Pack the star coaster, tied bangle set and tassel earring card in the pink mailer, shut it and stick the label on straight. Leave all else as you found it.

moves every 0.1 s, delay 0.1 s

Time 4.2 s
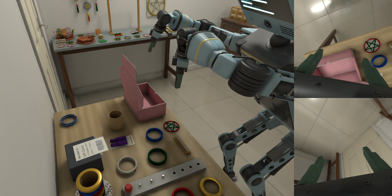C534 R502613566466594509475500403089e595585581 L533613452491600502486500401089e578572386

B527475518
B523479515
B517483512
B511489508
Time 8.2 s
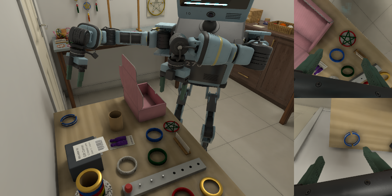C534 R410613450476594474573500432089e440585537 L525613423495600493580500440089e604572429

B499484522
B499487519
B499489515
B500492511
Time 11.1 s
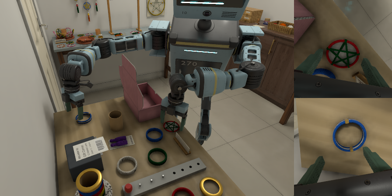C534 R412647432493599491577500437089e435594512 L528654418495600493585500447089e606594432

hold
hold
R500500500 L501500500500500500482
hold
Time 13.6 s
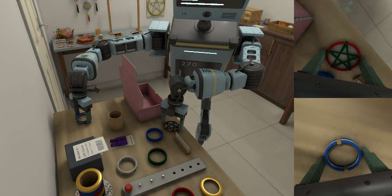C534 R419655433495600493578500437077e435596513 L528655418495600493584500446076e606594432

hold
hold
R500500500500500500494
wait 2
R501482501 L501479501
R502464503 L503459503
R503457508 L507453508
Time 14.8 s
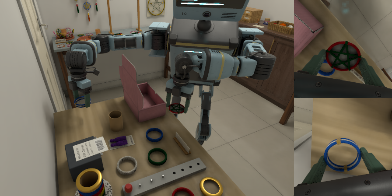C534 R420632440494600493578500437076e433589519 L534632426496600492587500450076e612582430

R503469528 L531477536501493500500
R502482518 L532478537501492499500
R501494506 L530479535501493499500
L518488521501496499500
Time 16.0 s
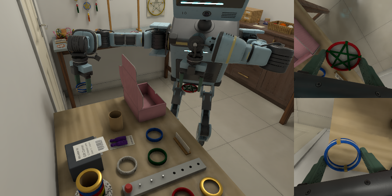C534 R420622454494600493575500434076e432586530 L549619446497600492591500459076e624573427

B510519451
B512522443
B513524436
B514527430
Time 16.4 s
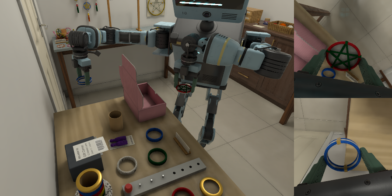C534 R415622473493600494564500423076e439586546 L541619445496600493584500445076e613573416

B515528426
B516529424
B516529424
B516528425
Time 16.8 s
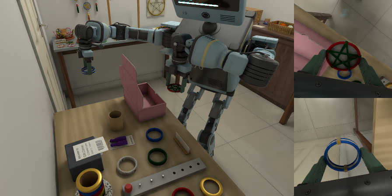C534 R414622503492600496545500411076e453586568 L530619446494600494569500428076e594573402

L500500500500500501500 B515527428
Le502495500 B514526433
B512523440
B510520448
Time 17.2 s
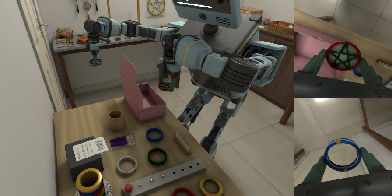C534 R419622530491600498525500403076e471586586 L520620450492600495552500414076e572572392

L499500501 B508516457
B507513467
B505509478
B502504490
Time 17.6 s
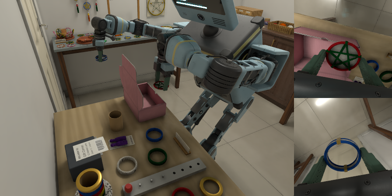C534 R424622545491600499512500401076e484586594 L515619453492600496541500409076e558572389

hold
hold
hold
hold
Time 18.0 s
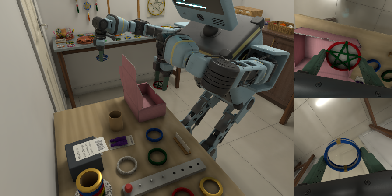C534 R424622546491600499512500401076e486586595 L514619454492600497540500408076e556572389

hold
hold
L486507510
L471514520
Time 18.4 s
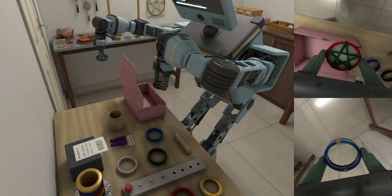C534 R424622546491600499512500401076e486586595 L514620454492600497540500408076e556572389

L466516524
L466516523500499500500
L467516523
L469515521
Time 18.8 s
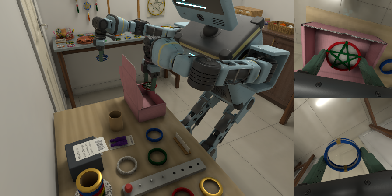C534 R424622546491600499512500401076e486586595 L499627464493600496541500409076e547576401

L480509513
hold
L500500500
hold
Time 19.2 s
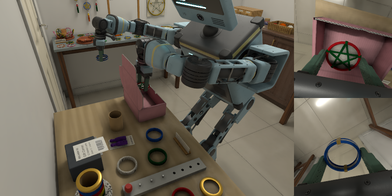C534 R424622546491600499512500401076e486586595 L492630468492600496541500409076e543579410

L499503500e499498502
L497518499500499500500e498505502
L495533498
L496536498500499500500
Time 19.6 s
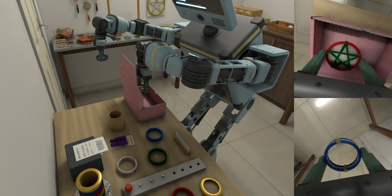C534 R424622546491600499512500401076e486587595 L491635468492600496542500409076e543580410

L499533499
L500532500
L500529501
L500520501
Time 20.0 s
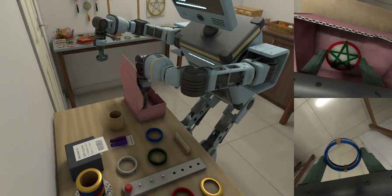C534 R424622546491600499512500401076e486587595 L490650468492600496542500409076e542589410

L500510500500500500510
hold
hold
hold
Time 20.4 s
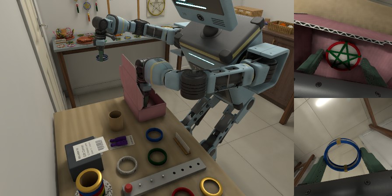C534 R424622546491600499512500401076e486587595 L490654468492600496542500409086e542592410

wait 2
R519500487500498500500 L500478500e500485500
R537500473500496500500 L500456499e502473497
R544499468500496500500 L502449497e502471498
R544500468500496499500 L503455494
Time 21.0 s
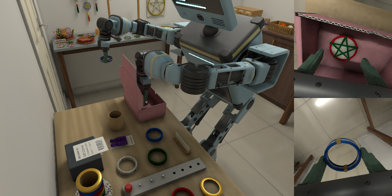C534 R435622538491600499515500401076e487587597 L490642467492600496542500409086e542586410

R543500468500496499500 L507468482
R544501468500495499500 L513482469500501500500
R544500467500495499500 L518492459
R542500466500496499500 L520498454500501500500e525497458
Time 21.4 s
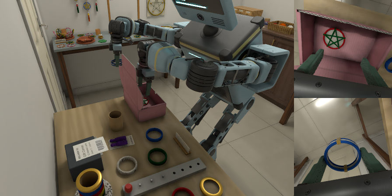C534 R454622524491600498522500402076e486587596 L495630458492600496541500409086e546579402

R539502465500496500500e486496479 L521501453
R535503463500495500500e484495474 L521500453500501500500
R532504460499495499500e482497466 L521500452
R529506457499495499500e481499460 L521500452500501499500
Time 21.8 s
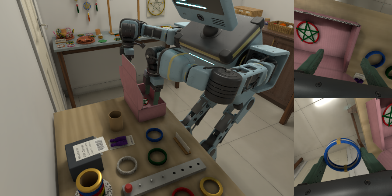C534 R471623509491600498528501404076e480585587 L504630437491600497540501408086e559578384

R525507455500495500500e481499456 L520500453
R523507453500495500500e483499452 L518500454499501500500
R523508452500495500500e486500449 L511500456499501500500
R523508453499495500500e491499447 L501500460500501500500
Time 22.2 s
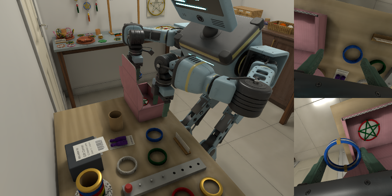C534 R482626488492600497536500407076e472585567 L513629416491600497539500408086e574580370

R522509453499495500500e494502448 L489501465500502499500
R520508456500496500500e497500452 L478500469
R512506473500498500500e499501471 L467501473499502500500
R504501491499499500500 L459500477499502501474
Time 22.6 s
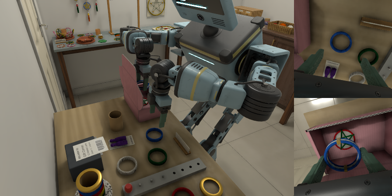C534 R491630469492600497542501409076e469585544 L507630401492600497536500407086e579581367

L454502482500502500500
L452503485500502500500
L451508491499503501500
L452512497499503501500e462505537
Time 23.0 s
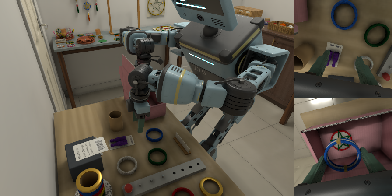C534 R492630468492600496542500409076e469585542 L486631393493600498533500406060e567583375

L458518501499503500500e466506539
L466523502500502501500
L479531501500501501500
L490533500
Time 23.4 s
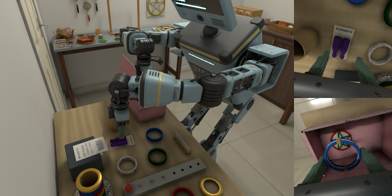C534 R492630468492600496542500409076e469585542 L470639393492600498529501404060e552586391

L497522501
L499507501
hold
hold
hold
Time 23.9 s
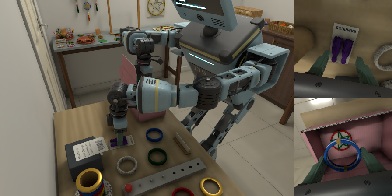C534 R492630468492600496542500409076e469585542 L469647393492600498529500404060e550591394

hold
R497515502 L501505503
R495529504500501500500 L501511506500499500500
R496533503 L500516504
R498529501 L499515501
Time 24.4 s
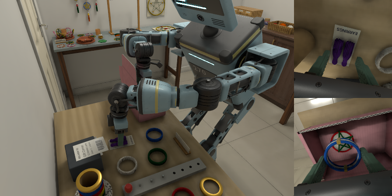C534 R491636469492600497541500409076e469589543 L469650394492600498530500405060e550593394

R500528500 L499511499
R500526500 L500506500
R500518500e501506500
R500509500 L500500500
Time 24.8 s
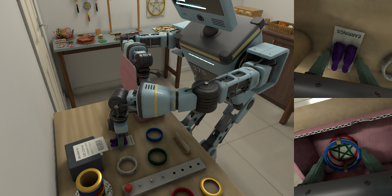C534 R490649469492600496541500409076e469596544 L469654394492600498530500405060e550595395

hold
hold
R500499500500500500510 L500500500500500500478
hold
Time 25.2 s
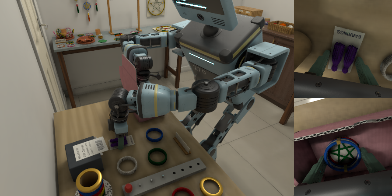C534 R490651469492600496541500409076e469596544 L469655394492600498530500405060e550595395

hold
hold
hold
hold
R500477499 L501480500
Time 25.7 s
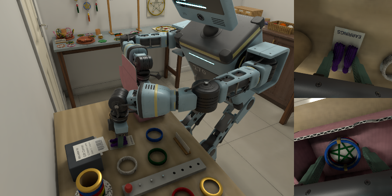C534 R490651469492600496541500409086e469596544 L469654394492600498530500405041e550595395

R500455500500501500472 L503460501
R499453504499502498500 L505452501
R497464508499504495500 L507457501e505476493
R494477513497509492500e501491522 L514465500500499500500e514478483
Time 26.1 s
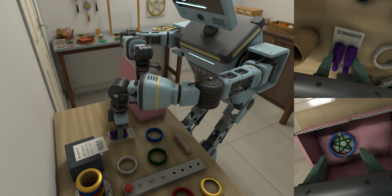C534 R490636470493600496540499408067e469590545 L470641394492600498530500405041e551589393

R493486517496512489500 L526476499500498500500
R493490519496512487500 L537487499500498500500
R493491519495513487500 L544496501500497499500
R493491519495513488500 L546499508501497499500
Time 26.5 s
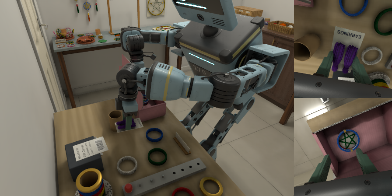C534 R487628477508599490524489404058e470588557 L481629394491600497532500405041e560582382

R493491520496513488500 L546500515e533496474
R492491520496513487500 L546501519500499499500
R492490519495513487500 L543500522500498499500
R492490519495513488500 L534500525501498499500
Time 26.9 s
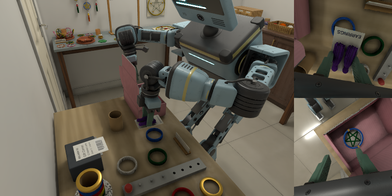C534 R484624485523595480501479402058e473590571 L501629400492600496535499406041e575581370

R491490519496513488500 L524500529501498500500
R491490519495512487500 L513501534
R491490519495512487500 L502501537501499499500
R490489519496513488500 L491501541501499499500e472495520
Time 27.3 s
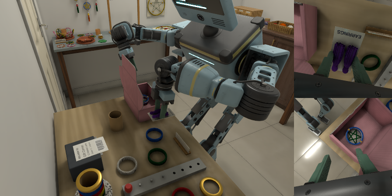C534 R480620494536587467478474406058e479591584 L512629412491600496538500407041e577581368

R491489519496513487500 L483500544500499500500e467493526
R490490517495513487500 L479500545500499500500
R488491515495513488500 L477500545500498500500
R486492510495513488500 L477500545
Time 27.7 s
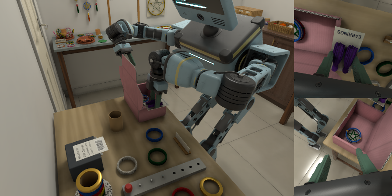C534 R476615502544576453455474415058e486591595 L506629431493600496539500408041e564579379

R483492506495513487500 L479500543
R480494501495513487500 L486500528
R478495497495513488500 Le495496508
R476496491496513488500 L500500500501499501500
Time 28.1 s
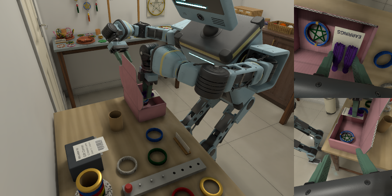C534 R468611505547563438434479428058e489592599 L497629448493600496541499409041e552579393

R474497487496513487500 L501500499
R472499484495512488500e491503488
R469500483495513488500e491502488
R469499482495513488500
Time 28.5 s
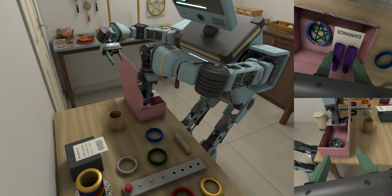C534 R457610500545549426418489443058e486594595 L497629448492600497541500409041e552578393

R471499483496513488500
R481499489497508492500
hold
hold
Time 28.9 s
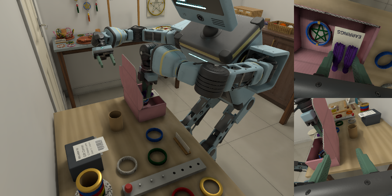C534 R445610493539538416409500458058e482596590 L497629448492600496541500409041e552578393

hold
R500500500
hold
L498508498
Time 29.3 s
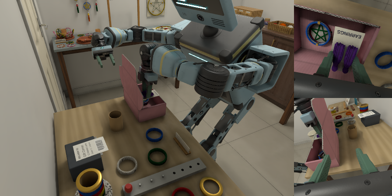C534 R445610493539537416409500458058e482596590 L497629448492600497541500409041e552578393

L495525495500501500500
L495536494
L497536496500501500500
L499532499
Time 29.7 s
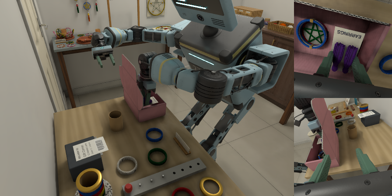C534 R445610493539537416409500458058e482596590 L495641446492600497540500409041e552584392

L500531500e499513501
L500526500
L500515500
L500507500500500500510
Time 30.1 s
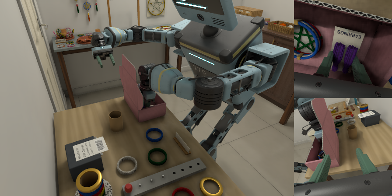C534 R445610493539537416409500458058e482596590 L495653446492600496540500408041e551590392

hold
hold
hold
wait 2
L500478500
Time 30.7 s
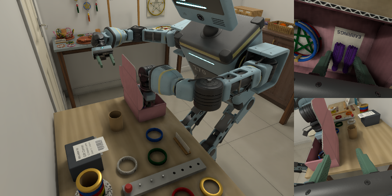C534 R445610493539537416409500458058e482596590 L495654446492600496540500408051e551592392

L500457500500500500485
L501452498500499500500
L503459496502498499500e504478497
L505471491506494497500
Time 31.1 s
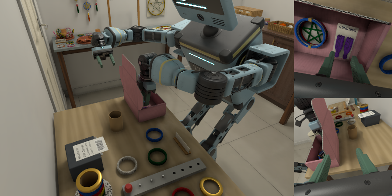C534 R445610493539537416409500458058e482596590 L495637446492600497541500409036e552585392

L508482487510490496500
L510490485512488495500
L510491484512488495500
L510491484512488495500
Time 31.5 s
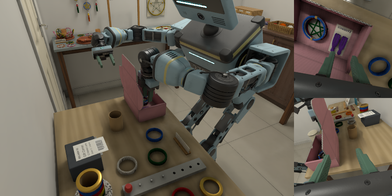C534 R445610493539537416409500458058e482595590 L499629440497599511554511417036e557582385

L509491484512488495500
L509491484512487495500
L509491484512487495500
L509491484512488495500
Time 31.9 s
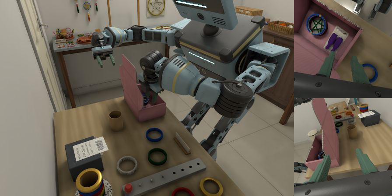C534 R445610493539537416409500458058e482595590 L503625433500596529570521432036e565586377

L509490484512488495500e520504484
L509490484512488495500
L509490484511488495500
L509490483511488495500
